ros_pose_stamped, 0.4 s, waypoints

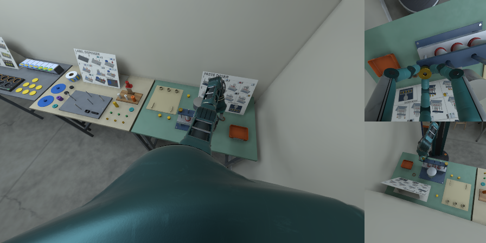R 502 -278 200, -1 0 -100, 92 40 -1, 26, tips 0 -22 152, 18 10 153, -18 11 153. Base. Camera 97 -9 902, 48 -6 -87, -12 -99 0
pose: {position: {x: 0.5023, y: -0.2781, z: 0.2001}, orientation: {x: -0.549, y: -0.836, z: 0.003, w: 0.001}}
gripper: {position: 0.0255}
thumb: {thumb_x: 0.0000, thumb_y: -0.0216, thumb_z: 0.1523}
index: {index_x: 0.0176, index_y: 0.0101, index_z: 0.1528}
middle: {middle_x: -0.0184, middle_y: 0.0106, middle_z: 0.1528}
base: {forward: 0.0000, left: 0.0000, turn_left: 0.000}

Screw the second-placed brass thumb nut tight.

pose: {position: {x: 0.5022, y: -0.2783, z: 0.2000}, orientation: {x: -0.323, y: -0.946, z: -0.002, w: 0.000}}
gripper: {position: 0.0310}
thumb: {thumb_x: 0.0000, thumb_y: -0.0250, thumb_z: 0.1513}
index: {index_x: 0.0202, index_y: 0.0118, index_z: 0.1518}
middle: {middle_x: -0.0201, middle_y: 0.0115, middle_z: 0.1519}
